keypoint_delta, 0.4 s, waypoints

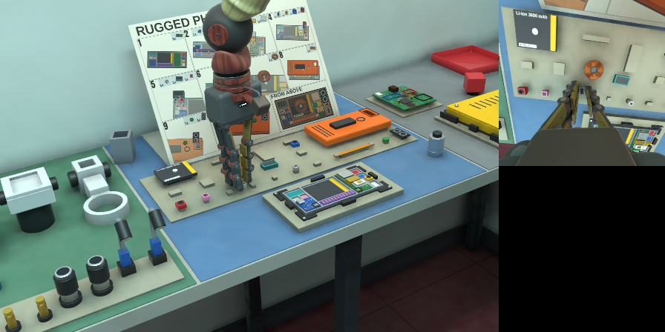R -49 521 906, 0 100 0, 79 0 61, 16. Camera 545, -3 48 87, 100 6 0

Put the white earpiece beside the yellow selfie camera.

R501494500504499504495499497
